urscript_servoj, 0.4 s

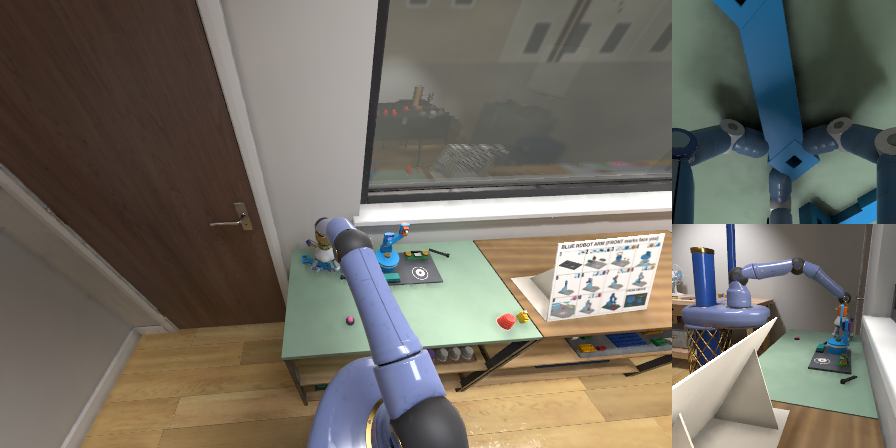R joints -13 72 0 56 0 53 80, 651 140 799, -1 0 -100, 38 -92 -1, 27, tips 0 -21 130, 20 11 131, -19 7 131. Torso joints 591. Base. Camera 24 145 1623, 75 -6 -66, -8 -100 0
servoj([-0.2316, 1.2597, -0.0021, 0.9725, 0.0087, 0.9181, 1.4013])
rq_move(207)
set_thumb([0.000, -0.021, 0.130])
set_index([0.020, 0.011, 0.131])
set_middle([-0.019, 0.007, 0.131])
set_torso([0.591])
set_base([0.000, 0.000, 0.0000])

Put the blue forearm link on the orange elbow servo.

servoj([-0.2315, 1.2566, -0.0020, 0.9723, 0.0091, 0.9224, 1.4014])
rq_move(233)
set_thumb([0.000, -0.017, 0.128])
set_index([0.007, 0.004, 0.124])
set_middle([-0.007, 0.008, 0.126])
